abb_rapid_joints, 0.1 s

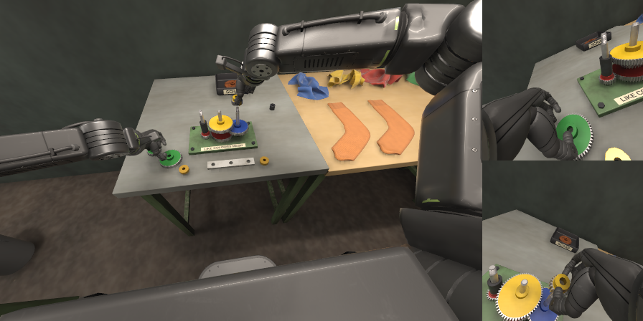R joints 119 32 -113 103 75 -58 94, 578 -58 161, 5 29 -96, 98 -18 0, 12, tips 15 22 91, 14 55 92, 5 38 53, -9 35 47, -18 35 43. L joints 111 61 -122 127 50 -53 98, 497 186 48, 5 -29 -96, -99 -17 0, 23, tips 13 -15 90, 13 -64 92, 6 -36 62, -8 -34 55, -18 -33 50. Torso joints 612. Base. Camera 127 -10 453, 59 -8 -80, -14 -99 0
T_ROB_R: MoveAbsJ [118.8,31.7,-113.0,102.6,74.9,-57.8,94.3], vmax, fine, tool0;
T_ROB_R: g_MoveTo 12.1;
T_ROB_R: Set_thumb [14.8,21.5,91.0];
T_ROB_R: Set_index [14.5,55.0,92.1];
T_ROB_R: Set_middle [5.4,37.5,53.1];
T_ROB_R: Set_ring [-8.8,35.3,47.1];
T_ROB_R: Set_little [-18.1,35.0,43.1];
T_ROB_L: MoveAbsJ [111.3,61.0,-122.4,126.8,50.4,-52.7,97.5], vmax, fine, tool0;
T_ROB_L: g_MoveTo 22.7;
T_ROB_L: Set_thumb [13.4,-14.9,90.3];
T_ROB_L: Set_index [13.3,-64.1,91.6];
T_ROB_L: Set_middle [5.7,-36.3,61.8];
T_ROB_L: Set_ring [-8.4,-34.0,55.5];
T_ROB_L: Set_little [-18.0,-33.0,49.9];
Set_torso [611.5];
Set_base [0.0,0.0,0.0];

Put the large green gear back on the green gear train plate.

T_ROB_R: MoveAbsJ [118.5,31.8,-113.1,102.9,74.5,-57.7,94.6], vmax, fine, tool0;
T_ROB_R: g_MoveTo 0.0;
T_ROB_R: Set_thumb [15.2,36.9,84.4];
T_ROB_R: Set_index [17.2,39.8,84.2];
T_ROB_R: Set_middle [5.4,37.1,53.7];
T_ROB_R: Set_ring [-8.4,35.1,47.0];
T_ROB_R: Set_little [-17.8,35.1,43.2];
T_ROB_L: MoveAbsJ [110.5,61.0,-122.6,126.8,49.1,-52.3,98.2], vmax, fine, tool0;
T_ROB_L: g_MoveTo 22.9;
T_ROB_L: Set_thumb [13.3,-14.8,90.3];
T_ROB_L: Set_index [13.2,-64.1,91.5];
T_ROB_L: Set_middle [5.7,-36.4,61.4];
T_ROB_L: Set_ring [-8.4,-34.2,54.9];
T_ROB_L: Set_little [-17.7,-33.0,49.4];
Set_base [0.1,0.0,0.0];
